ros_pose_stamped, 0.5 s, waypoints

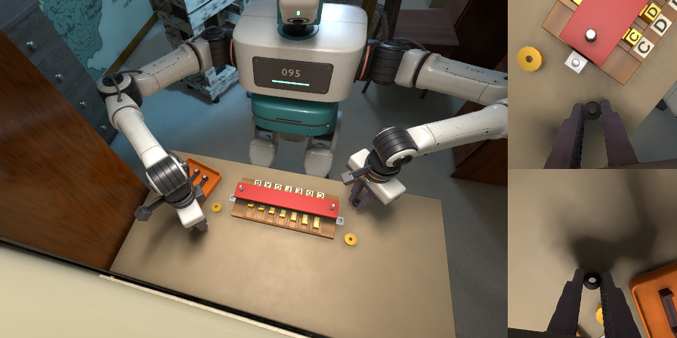R 513 -176 38, 0 0 -100, -72 -69 0, 22. L 359 236 37, 0 0 -100, -72 -69 0, 22. Base. Camera 704 79 715, -49 -19 -85, -25 97 -7
right_pose: {position: {x: 0.5132, y: -0.1756, z: 0.0377}, orientation: {x: -0.919, y: 0.394, z: 0.001, w: 0.000}}
right_gripper: {position: 0.0215}
left_pose: {position: {x: 0.3594, y: 0.2355, z: 0.0374}, orientation: {x: 0.920, y: -0.393, z: 0.000, w: 0.002}}
left_gripper: {position: 0.0215}
base: {forward: 0.0000, left: 0.0000, turn_left: 0.000}

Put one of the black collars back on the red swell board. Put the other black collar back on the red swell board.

right_pose: {position: {x: 0.4490, y: -0.1172, z: 0.1136}, orientation: {x: -0.976, y: 0.217, z: 0.001, w: 0.000}}
right_gripper: {position: 0.0004}
left_pose: {position: {x: 0.3908, y: 0.1928, z: 0.1169}, orientation: {x: 0.977, y: -0.215, z: -0.002, w: -0.001}}
left_gripper: {position: 0.0004}
